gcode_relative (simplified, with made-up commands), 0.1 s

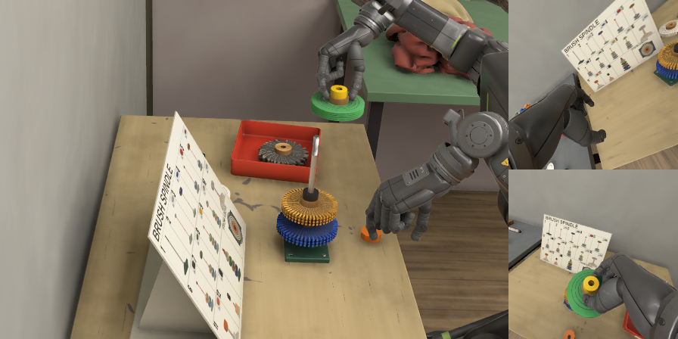R 447 9 318, -1 50 -87, 100 0 -1, 21, tips 16 21 124, 15 70 125, 6 45 63, -10 43 56, -22 42 51. L 394 365 242, 0 0 -100, -100 0 0, 36, tips 15 -12 124, 15 -81 125, 6 -44 74, -10 -40 66, -22 -39 59. Base. Camera 724 1479 1027, -7 -85 -51, -100 5 6

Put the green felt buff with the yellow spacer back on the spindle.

T1 G91 G1 X11.0 Y15.5 Z-3.9 A0.0 B0.0 C0.0 S5.7
T2 G91 G1 X0.0 Y0.3 Z-0.1 A0.0 B0.0 C0.0 S35.4
